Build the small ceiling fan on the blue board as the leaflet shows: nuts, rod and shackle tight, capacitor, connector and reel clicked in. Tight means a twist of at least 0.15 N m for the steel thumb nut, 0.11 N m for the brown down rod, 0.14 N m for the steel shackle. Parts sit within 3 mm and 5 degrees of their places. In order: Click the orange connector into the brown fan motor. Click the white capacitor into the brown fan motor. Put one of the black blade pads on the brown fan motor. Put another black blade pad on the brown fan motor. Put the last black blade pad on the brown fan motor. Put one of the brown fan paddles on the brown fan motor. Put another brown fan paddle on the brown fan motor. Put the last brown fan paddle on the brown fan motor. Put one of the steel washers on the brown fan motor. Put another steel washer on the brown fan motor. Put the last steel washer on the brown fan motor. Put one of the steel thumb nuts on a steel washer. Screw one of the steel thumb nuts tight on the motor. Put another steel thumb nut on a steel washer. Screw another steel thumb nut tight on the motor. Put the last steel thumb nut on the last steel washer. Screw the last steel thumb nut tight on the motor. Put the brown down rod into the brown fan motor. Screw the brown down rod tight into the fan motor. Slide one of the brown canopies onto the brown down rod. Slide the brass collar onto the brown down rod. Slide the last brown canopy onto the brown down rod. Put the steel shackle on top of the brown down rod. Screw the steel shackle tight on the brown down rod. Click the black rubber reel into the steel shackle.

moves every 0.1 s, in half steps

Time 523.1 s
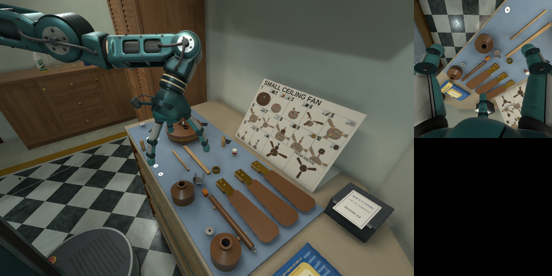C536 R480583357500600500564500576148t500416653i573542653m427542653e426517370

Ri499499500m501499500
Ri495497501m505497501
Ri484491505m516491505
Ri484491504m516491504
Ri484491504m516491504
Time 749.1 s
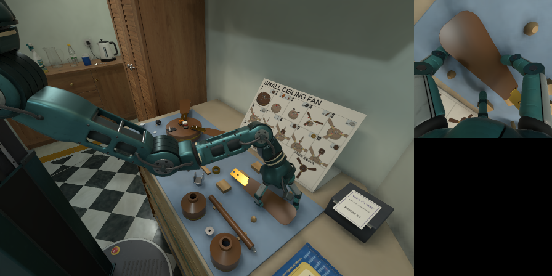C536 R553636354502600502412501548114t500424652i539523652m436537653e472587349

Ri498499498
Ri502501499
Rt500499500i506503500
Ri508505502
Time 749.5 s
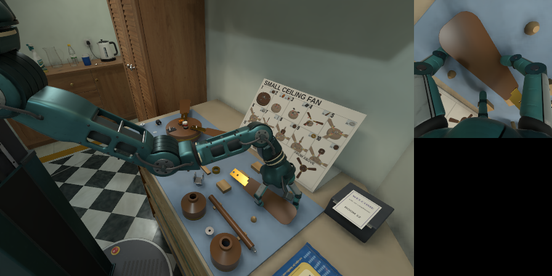C536 R554636354502600502412501548114t500425652i540523651m436537653e472587349

Ri505503502
Ri500500501
Ri497498500
Ri494497500
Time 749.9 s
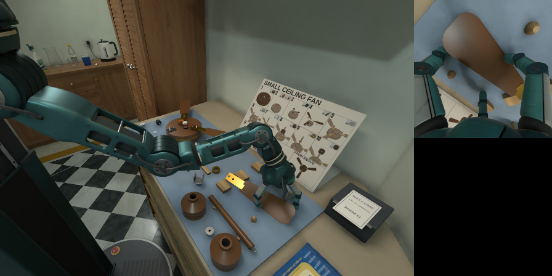C536 R553636354502600502412501548118t500424652i545526653m436537653e472587349

Ri491495499
Rt500501500i490494499
Ri491495498
Ri495497499
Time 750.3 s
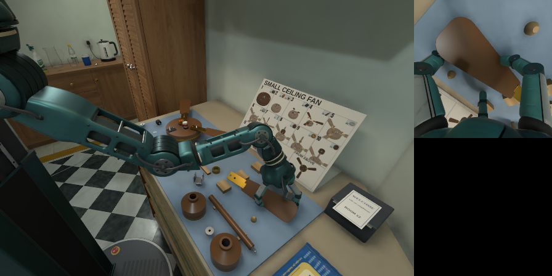C536 R553636354502600502412501548112t500424652i538522652m436537653e472587349

Ri501500500
Ri507504501
Rt500499500i511506500
Ri512507499
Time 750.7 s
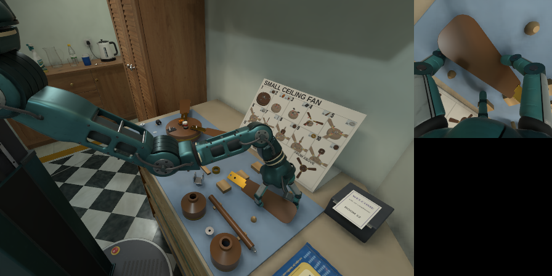C536 R554636354503600502412501548115t500425652i542524652m436537653e472587349

Rt500499500i508504499
Ri501501500
Ri497498501
hold
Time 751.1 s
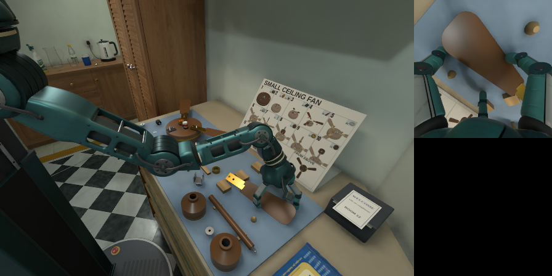C536 R554636354503600502412501548120t500424652i547527652m436537653e472587349

Rt500501500
hold
Rt500501500
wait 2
R500498500
R500494500
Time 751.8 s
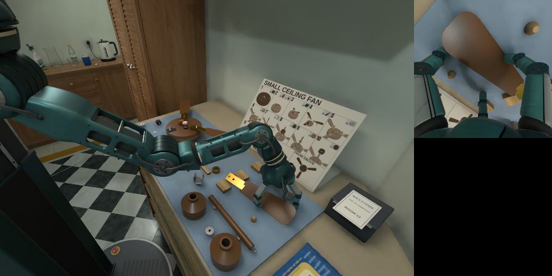C536 R554636354502600502412501548118t500425653i545526652m436537653e472587349

R500488500
R500480500
R502470500
R506466497
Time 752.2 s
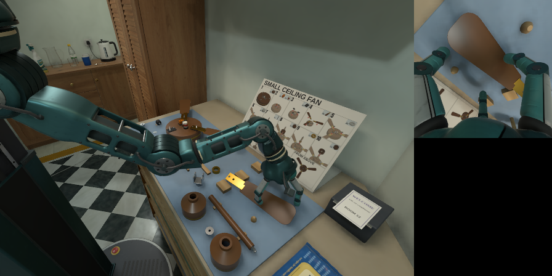C536 R554631354503600502412502548118t500425653i545526652m436537653e473586350

R515472492500496498500
R526484484497492496500
R537492479495490495500
R545496477495488495500
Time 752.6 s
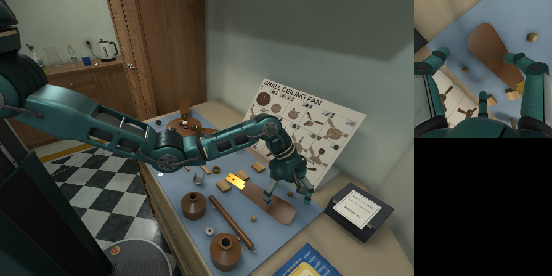C536 R560628350505600500410505543118t500425653i545526652m436537653e476582348

R545500477497488494500
R541500476497488492500
R532500481497492494500
R521500489497494496500
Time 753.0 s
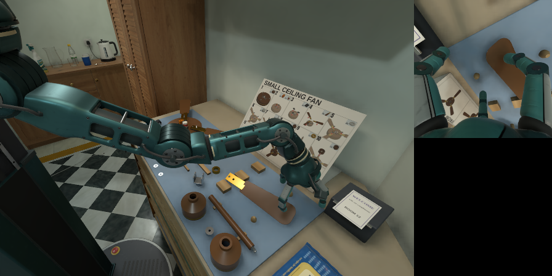C536 R568628346508600498407508536118t500425653i545526652m436537653e481576346

R509500495
hold
hold
R500500500
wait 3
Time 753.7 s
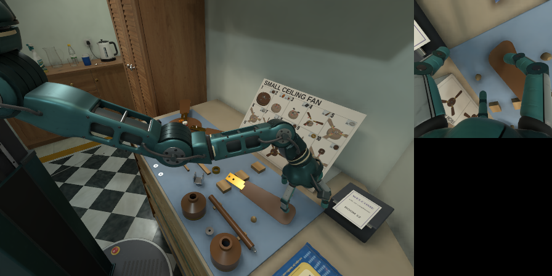C536 R569628345509600498407510535118t500425653i545526652m436537653e481575346

R505500505502496498500
R510500511501490496500
R512500514499486494500
R515502518501486492500
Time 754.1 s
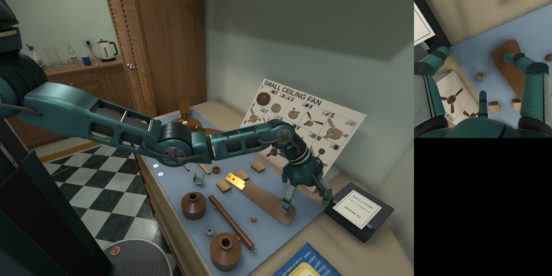C536 R571628347512599499405512529118t500425653i545526652m436537653e481575346

R510508513501490494500
R505514505
R502512502500498500500
R500508500
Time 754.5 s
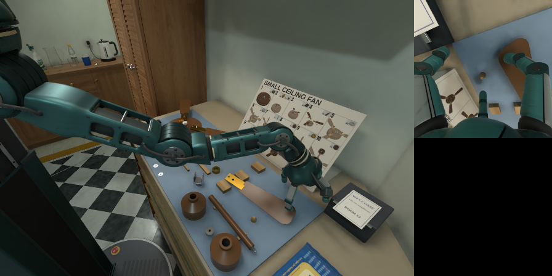C536 R572630349515599500404514525118t500425653i545526652m436537653e481575346

R500508498
R500510498
R500508500
R500508500
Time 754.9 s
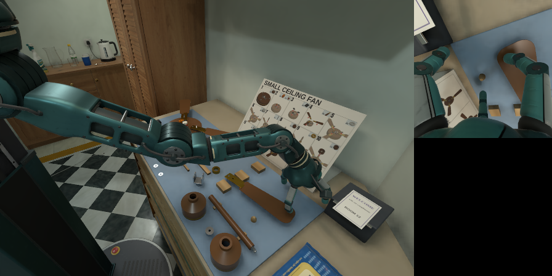C536 R572631349515599500404514525117t500425653i545526652m436537653e481575346

R500508500
Ri501500501
R500502500
hold
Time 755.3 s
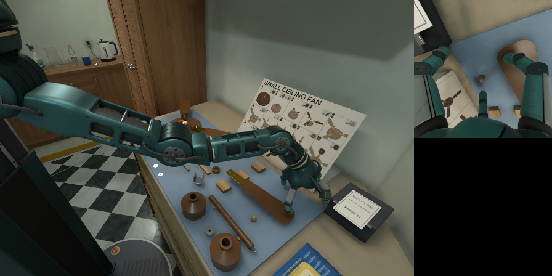C536 R572632349515599500404514525118t500425653i545526653m436537653e481575346

hold
Ri500500499
hold
Ri499500499
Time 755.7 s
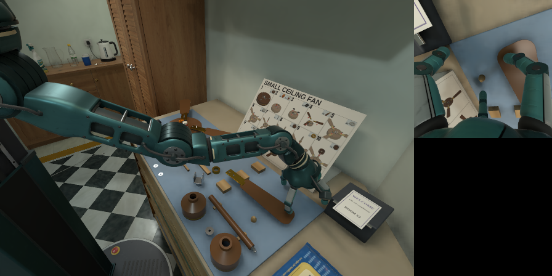C536 R572632349515599500404514525117t500425653i545526652m436537653e481575346

Ri500500499
hold
Ri501501501
hold
